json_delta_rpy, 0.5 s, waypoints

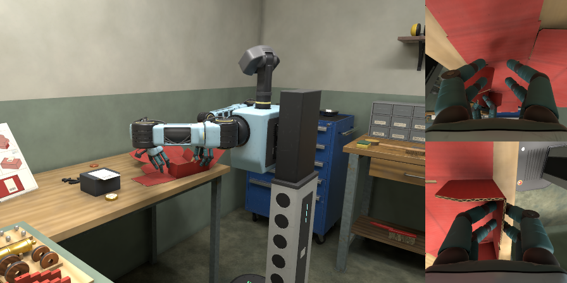R 389 -41 46, -5 15 -99, -99 11 7, 0, tips 19 -5 129, 19 8 130, -19 8 131, -19 -5 130. L 491 136 52, -12 -40 -91, 96 -29 0, 34, tips 18 25 131, 19 -25 131, -19 -24 131, -19 25 131. Base. Camera -563 1151 508, 59 -78 -22, -80 -60 2

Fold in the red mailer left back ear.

{"right": {"position": {"x": -0.1, "y": 0.1, "z": -1.5}, "rotation": {"roll": -0.1, "pitch": 0.2, "yaw": 0.1}, "thumb": {"thumb_x": 0.0, "thumb_y": 19.2, "thumb_z": -11.2}, "index": {"index_x": 0.0, "index_y": -34.6, "index_z": -26.1}, "middle": {"middle_x": 0.0, "middle_y": -36.8, "middle_z": -28.9}, "ring": {"ring_x": 0.0, "ring_y": 34.4, "ring_z": -26.7}}, "left": {"position": {"x": 53.9, "y": 45.6, "z": 26.9}, "rotation": {"roll": 12.4, "pitch": -39.7, "yaw": -47.8}, "thumb": {"thumb_x": 0.0, "thumb_y": -0.1, "thumb_z": 0.0}, "index": {"index_x": 0.0, "index_y": 0.1, "index_z": 0.1}, "middle": {"middle_x": 0.0, "middle_y": 0.2, "middle_z": 0.2}, "ring": {"ring_x": 0.0, "ring_y": -0.2, "ring_z": 0.0}}}
